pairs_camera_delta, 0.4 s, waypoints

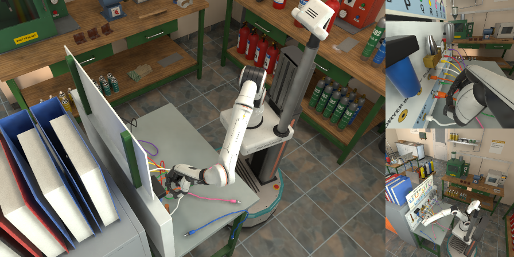R -101 278 1360, -53 74 41, -51 -67 54, 0, tips 25 56 155, 26 75 157, 9 64 89, -14 61 79, -31 59 73. Base. Camera 1409, 1 -64 -77

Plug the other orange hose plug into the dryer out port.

position x=-22 y=+12 z=-10 rotation rx=-0.1 ry=-0.4 rz=+0.0 grip=+1 thumb thumb_x=+2 thumb_y=+15 thumb_z=-8 index index_x=+3 index_y=-14 index_z=-9 middle middle_x=+0 middle_y=+0 middle_z=+0 ring ring_x=+0 ring_y=+0 ring_z=+0 little little_x=+1 little_y=+0 little_z=+1 | base forward=+0 left=+0 turn_left=+0.0
